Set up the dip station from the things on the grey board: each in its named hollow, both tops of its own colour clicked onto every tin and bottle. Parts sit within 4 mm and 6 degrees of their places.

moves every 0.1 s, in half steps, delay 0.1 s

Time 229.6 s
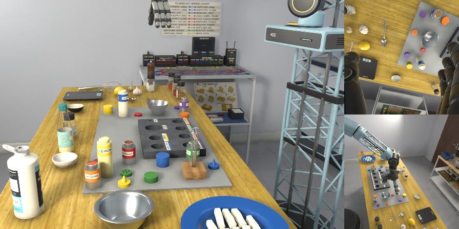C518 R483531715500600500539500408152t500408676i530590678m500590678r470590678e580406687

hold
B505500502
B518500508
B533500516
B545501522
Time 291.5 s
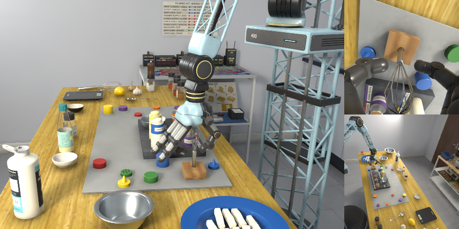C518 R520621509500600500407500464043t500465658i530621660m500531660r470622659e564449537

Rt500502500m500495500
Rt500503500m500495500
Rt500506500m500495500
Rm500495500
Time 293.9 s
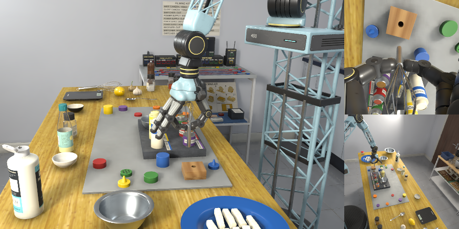C518 R515603523500600499405500467008t500480658i530608670m500511660r470607671e562432550

R456470616502508500500e464466565
R456474618500508498500i500495502r500498501e460470569
R454478618500508498500i500495502e458474572
R454480618502508500500i500495503
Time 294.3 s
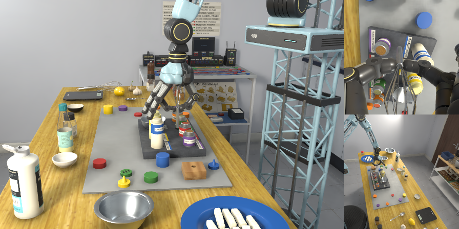C518 R507597545500600500404499472008t500480658i530602673m500511660r470607671e554424565

R454482618502508500500i500495502r500497502
R456486618500510500500
R454492620500510500500
R452496621502508500500
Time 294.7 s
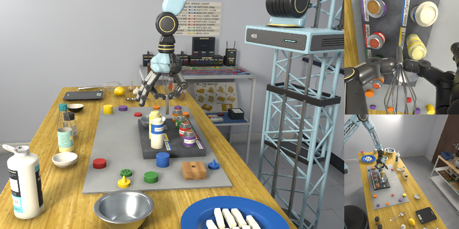C518 R497593571500600500402500478008t500480658i530596676m500511660r470602674e545419582

R454504618502508500500r500501499
R454512616500508500500
R456528616500508500500
R457546610500508500500r500498501
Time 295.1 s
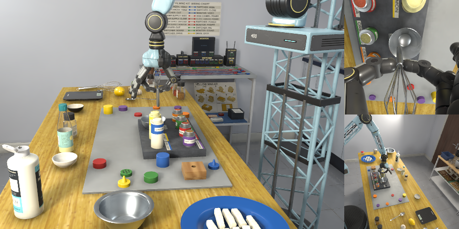C518 R486594600500600500401500485008t500480658i530595676m500511660r470602674e535420598

R466568587500508500500
R475580561500506502500
R488576536
R496562515
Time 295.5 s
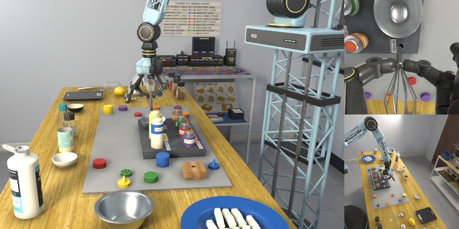C518 R479607620501600500400501491008t500480658i530595676m500511660r470600674e522431612

R502534502
R502510500
R500498498
hold
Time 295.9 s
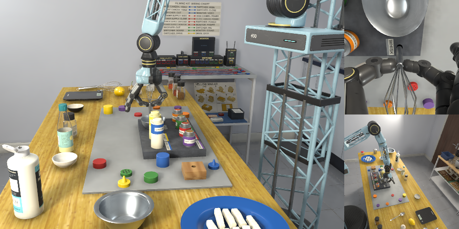C518 R478616622500600500400500491008t500480658i530595676m500511660r470600675e517438615

hold
R500500500
hold
R504502502500500504500
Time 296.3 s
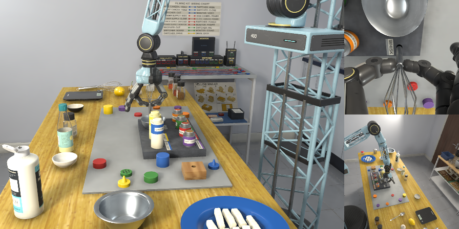C518 R478615622500600500400500491008t500480658i530595676m500511660r470600675e517438615

R504506502499500506500
R502508500
R500510502
R500514500
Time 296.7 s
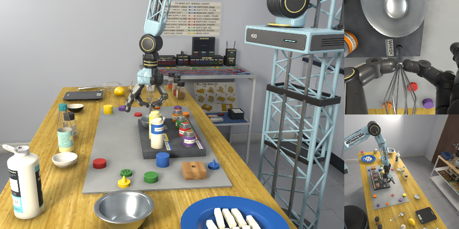C518 R478617622497600499400497491008t500480658i530595676m500511660r470600675e517438617

R502518500
R502522500
R500522500
R500516498
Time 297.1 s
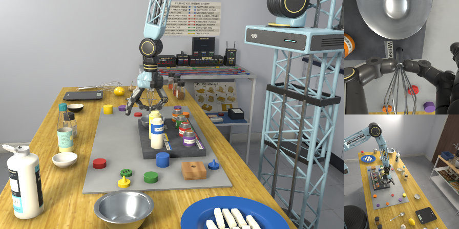C518 R479620622497600499400497491008t500480658i530595676m500511660r470600675e515441618

R500508500
hold
R500502500
hold
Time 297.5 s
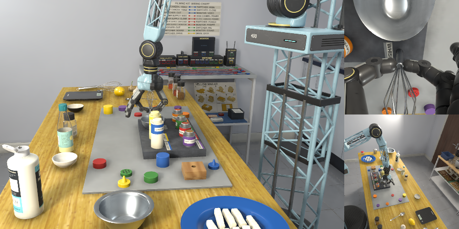C518 R479623622497600499400497491007t500480658i530595676m500511660r470600675e513443618

hold
R500498500
hold
R500498500
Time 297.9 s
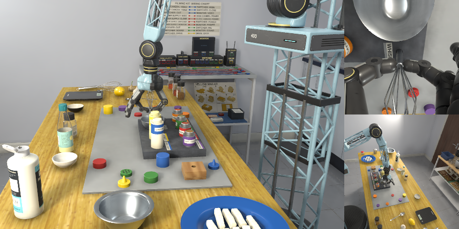C518 R478623622497600499400497491007t500480658i530595676m500511660r470600675e513443618

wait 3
R500500500t500502499m500495498
R500502500t500501500m500499500
Rt500499500m500501500
Rt500499500
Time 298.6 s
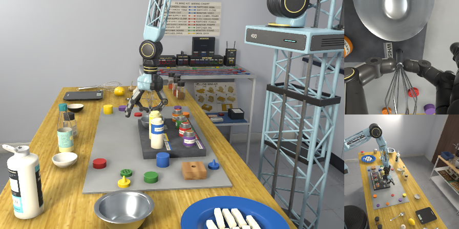C518 R478623622497600499400497491008t500480658i530595676m500511660r470600675e513443618

Rt500498500m500501500
hold
Rt500494500i500502499m500505499r500502499
Rt500491500i500515492m500512500r500513492
Rt500490500i500520489m500514500r500515491
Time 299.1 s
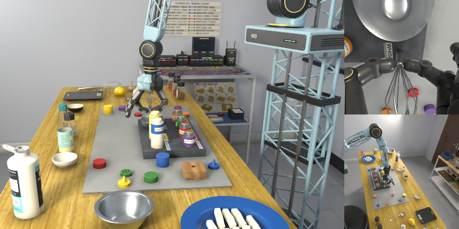C518 R478623622497600499400497491013t500477658i530595676m500513660r470600674e513443618

R500496500t500489501i500517490m500514500r500514490
R500480500t500489504i500514490m500512500r500511491
R500458500t500489508i500512491m500512504r500509492
R502436500t500493506r500509493
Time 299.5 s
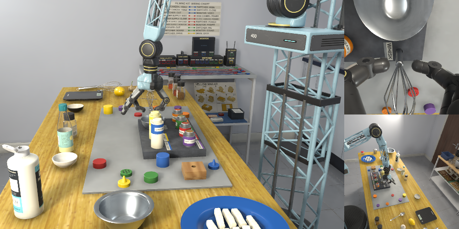C518 R478621622497600499400497491040t500466659i530615665m500529660r470615664e514442618

R502428500t500497503e540444479
R500434500t500501499i500501499e538452479
R500450500i500501499e529464486
R500474502t500501498e515482492
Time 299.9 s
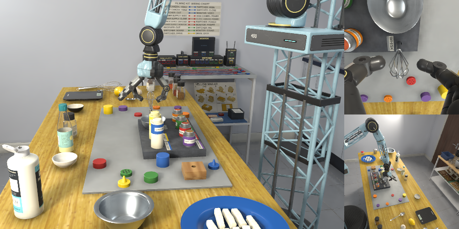C518 R479607621496600499400496491055t500459664i530624658m500537664r470625657e522430615

Ri500502498e503496496
hold
hold
hold
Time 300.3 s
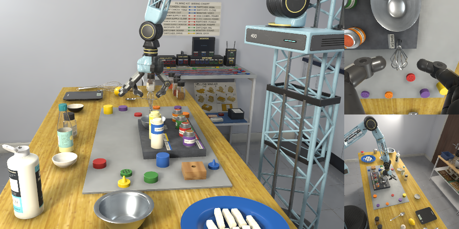C518 R479604622497600499400497491054t500460663i530623659m500537664r470625657e524428614

R500498500i500503497
hold
R500498498
hold
hold
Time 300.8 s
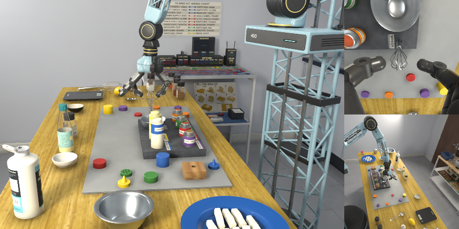C518 R479604622497600499400497491054t500460662i530622659m500537664r470624657e524428614

hold
R500516500502500496500
R500528504501500494500
R501514522502502496500
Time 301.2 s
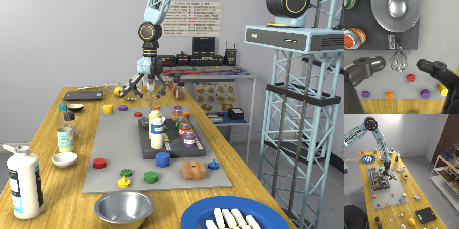C518 R479605622498600500400498491054t500460662i530622659m500538664r470625657e523429613

R502490548500506498500
R506490582500508500500
R507508606500510500500
R506524618500512500500
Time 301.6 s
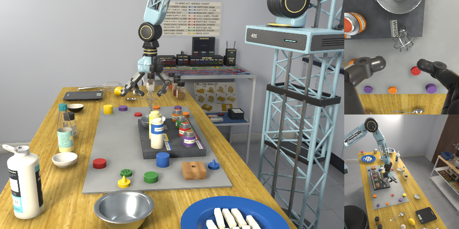C518 R480606634500600500400500495054t500460662i530622659m500538664r470624657e522430619

R507530622500512500500
R509532622500512500500
R509536620500512500500
R506542618500512500500
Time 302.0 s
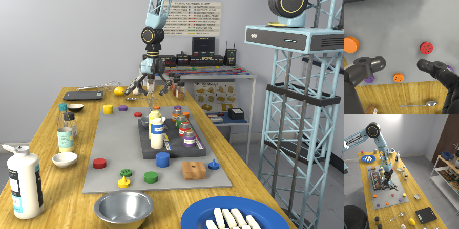C518 R481612661501600500400501504054t500460662i530622659m500538664r470624657e518434639

R506546618500512500500
R508552612500512502500
R508558598500510502500
R506558566
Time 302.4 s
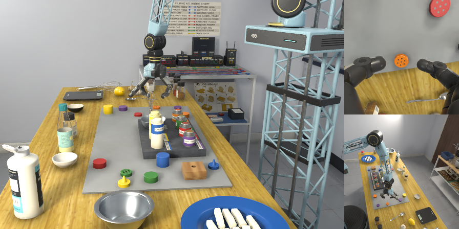C518 R483622683501600500401501512054t500460662i530622659m500538664r470624657e515444660

R502550534500504502500
R499528510
R500508502
hold
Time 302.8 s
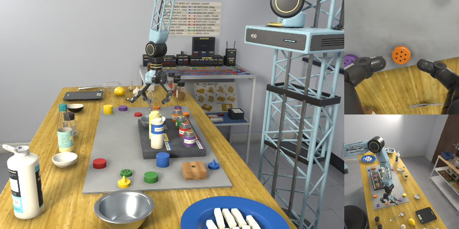C518 R483632692500600499401500515054t500460662i530622659m500538664r470624657e513453670

hold
R500516500t500502497i500502498m500498497
R500530500502500500500t500505496m500495496
R500530500t500505496m500495496
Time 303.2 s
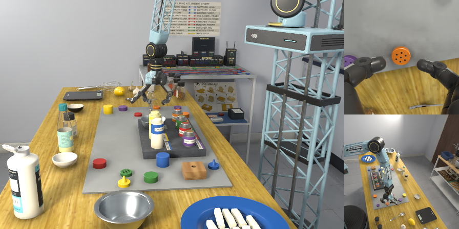C518 R484634692500600500401500516052t500461661i530622659m500536663r470624657e513454671

R498520500i500503497m500495498
R502510500m500496500
Rt500501500m500495500
Rt500502500m500495500
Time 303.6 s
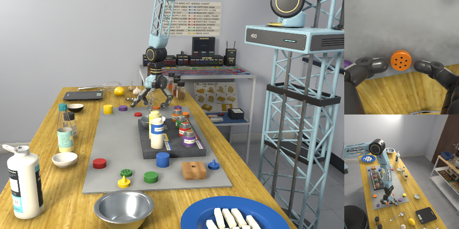C518 R483638692500600500401500515042t500465657i530621660m500531660r470624657e511459671

Rm500495500
Rt500505500m500495500
Rt500506500m500495500
R500496500m500495500
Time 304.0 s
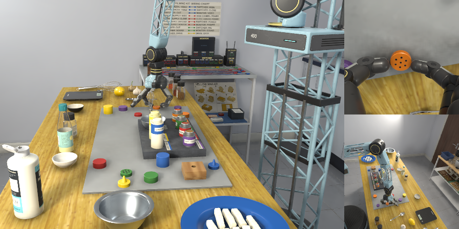C518 R483638692500600500401500515034t500468658i530621660m500525660r470624657e511459671

R500494500t500499500m500499500
Rt500500499i500503497m500497498
Rt500502499i500500499m500494497r500497503
Rt500506498i500496504m500491496r500492507
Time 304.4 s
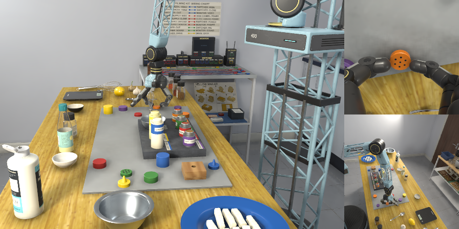C518 R483637692500600500401500515031t500469658i530620661m500523660r470624657e511458671

Ri500493505m500492497r500491508
R500498500i500493505m500492497r500491507
Ri500492505r500491507
R502488498i500492505m500492497r500493505
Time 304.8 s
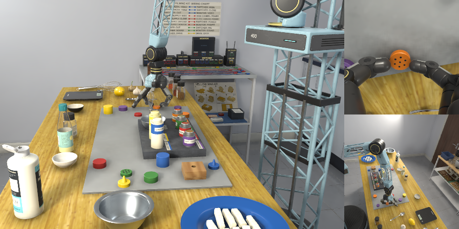C518 R483637692500600500401500515030t500469658i530612667m500523660r470614666e511458671

R503466492t500505498i500492505m500493498r500493505
R511446472500506500500i500492505m500494498r500497502
R522436445500512500500
R530440418500516498500t500504498i500497501r500502499
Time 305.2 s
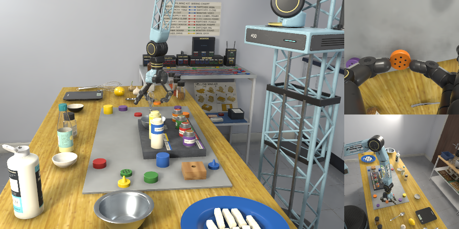C518 R484631690500600500401500517030t500470658i530604672m500523661r470608670e513452668

R536446399500518498500i500500499
R541454390500520498500i500501499m500495498r500502498
R543460390500522498500r500502498
R543466388500522498500t500503499i500501499r500504497
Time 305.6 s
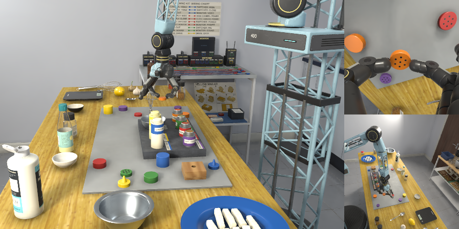C518 R493618666500600500405500533030t500470658i530602673m500523661r470608670e517438653

R543468386500522498500i500501499
R543472386500522500500i500502499
R543476386500522500500
R541484390500520498500r500505496
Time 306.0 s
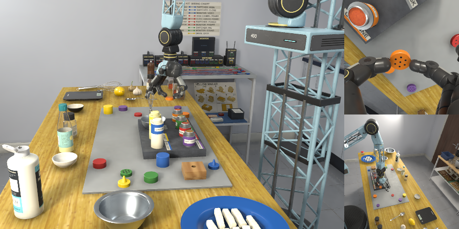C518 R502611642499600501412499548030t500470658i530603672m500523661r470608670e521429635

R536494399500518498500
R531510422500514498500
R518526453498508500500
R509528479498504500500
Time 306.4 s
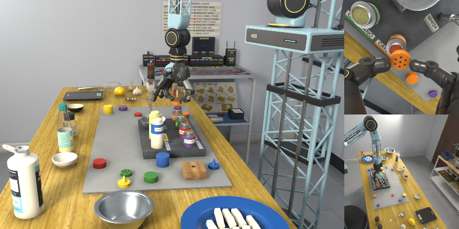C518 R509611622500600501419499559030t500470658i530604672m500523661r470608670e524427619

hold
hold
Ri500501499
hold
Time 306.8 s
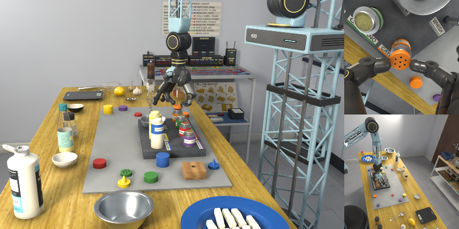C518 R510614621500600500420500560030t500470658i530604672m500523661r470608670e521430620

hold
hold
R500502500
hold
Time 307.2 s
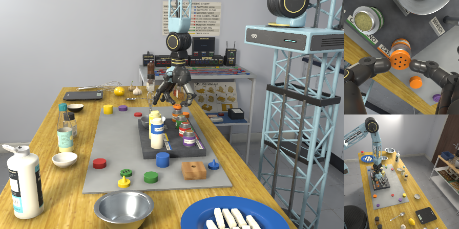C518 R510614621500600500420500560030t500470658i530605671m500523661r470608670e521430621

hold
hold
hold
R500502500
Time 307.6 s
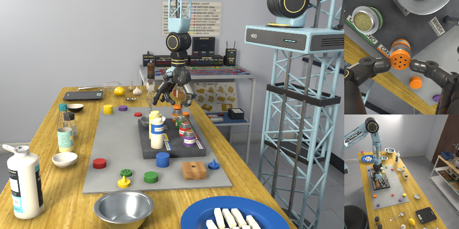C518 R509614621500600500420500560030t500470658i530605671m500523661r470608670e521430621

R500506502
R500510502
R500510502
R500510500
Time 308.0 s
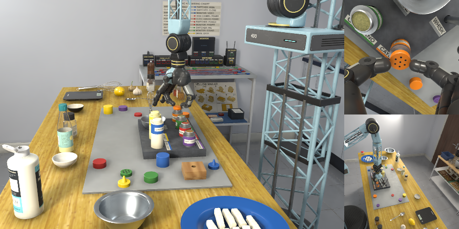C518 R510616621500600500420500560030t500470658i530605671m500523661r470608670e520431622

R502510500
R502512500
R500512500
R500510500
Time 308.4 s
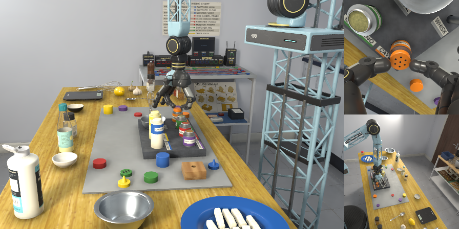C518 R510618621500600500420500560030t500470658i530605671m500523660r470608670e518434623

R500512500
R500516500
R500518500
R500498500
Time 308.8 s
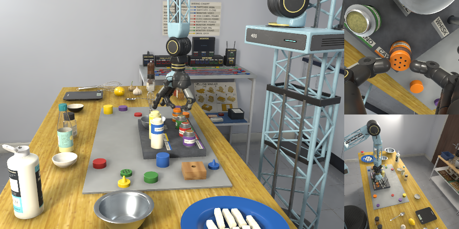C518 R510619621500600500420500560031t500469657i530605671m500524659r470608670e518435624

hold
hold
hold
hold
hold
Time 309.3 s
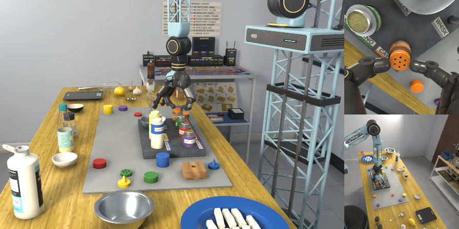C518 R510619621500600500420500560031t500469658i530605671m500523660r470608670e518434624

Rt500502499m500498499r500503498
R498500502t500500499m500499500r500501500
Rt500499500m500501500
R500500500
Rt500498500m500502500r500499500
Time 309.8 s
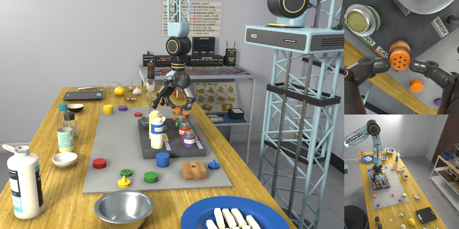C518 R510619621500600500420500560031t500469658i530605671m500523660r470608670e518434624

R500496500t500498500m500502500r500501500
R501480506t500495500i500502499m500506500r500502499
R504468518t500493503i500511493m500510501r500509494
R514474547t500491508i500515490m500512506r500512491
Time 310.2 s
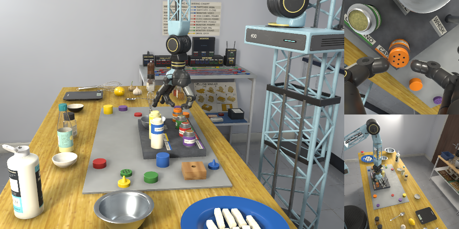C518 R510616622500600500420500560038t500466658i530606670m500527660r470610669e519433623

R519488576t500490512i500515490m500513510r500508494
R522506594t500495508i500510492m500509509r500506495
R524518600t500497504r500506495
R526530598i500503497e491530610
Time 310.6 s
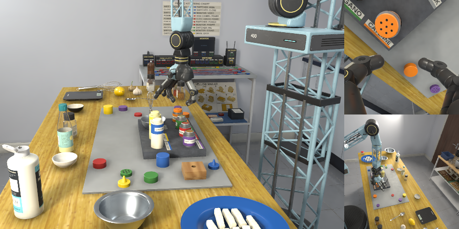C518 R514615639500600500420500560062t500456668i530622659m500541670r470619662e521430638

R524544598t500497502e489544608
R521554586t500500499r500503497e486554602
R513556559t500502498r500502498e483558577
R507548527t500502498r500502498e483550544
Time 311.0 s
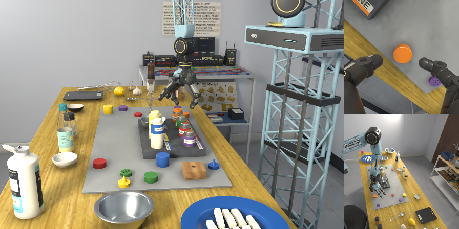C518 R519625658500600500420500560064t500454670i530624657m500542670r470622659e519439662

R503526506r500504497e490528517
R502506500e498506502
Rr500502498e500498498
hold
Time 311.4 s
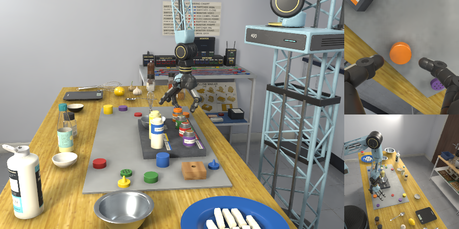C518 R520629660500600500420500560063t500456669i530624657m500542670r470624658e516445667

hold
R498518498t500503496m500497496
R500534498500502500500t500505492m500495492
R500534500m500495493
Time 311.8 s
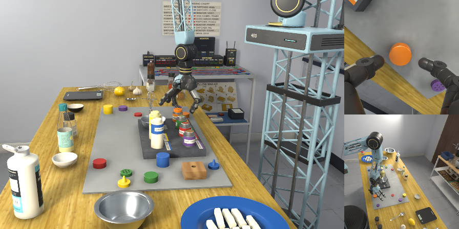C518 R519632660500600500420500560059t500458667i530624657m500540668r470625657e516446668

R498520500m500495493
R500508500t500501497m500495496
R502502500t500501498
Rt500501498m500496499
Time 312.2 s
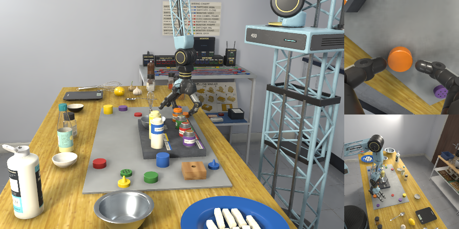C518 R519636660500600500420500560048t500462659i530624657m500533660r470625657e514452669

R500500500t500502499m500495500
Rt500503500m500495500
Rt500504500m500495500
R500496500m500495500
